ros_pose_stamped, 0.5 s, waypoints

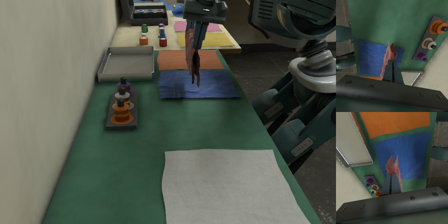R 360 4 181, 16 18 -97, -99 0 -17, 2. L 360 207 182, 17 -17 -97, 99 0 17, 2. Base. Camera 478 1161 449, -3 -89 -45, -100 4 -1
right_pose: {position: {x: 0.3595, y: 0.0042, z: 0.1806}, orientation: {x: -0.708, y: 0.695, z: 0.005, w: 0.122}}
right_gripper: {position: 0.0018}
left_pose: {position: {x: 0.3601, y: 0.2075, z: 0.1823}, orientation: {x: 0.706, y: 0.699, z: 0.000, w: 0.118}}
left_gripper: {position: 0.0022}
base: {forward: 0.0000, left: 0.0000, turn_left: 0.000}

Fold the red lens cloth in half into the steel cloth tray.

right_pose: {position: {x: 0.3699, y: -0.0066, z: 0.1812}, orientation: {x: -0.708, y: 0.694, z: -0.001, w: 0.127}}
right_gripper: {position: 0.0001}
left_pose: {position: {x: 0.3706, y: 0.1966, z: 0.1827}, orientation: {x: 0.706, y: 0.698, z: 0.005, w: 0.124}}
left_gripper: {position: 0.0000}
base: {forward: 0.0000, left: -0.0002, turn_left: 0.000}
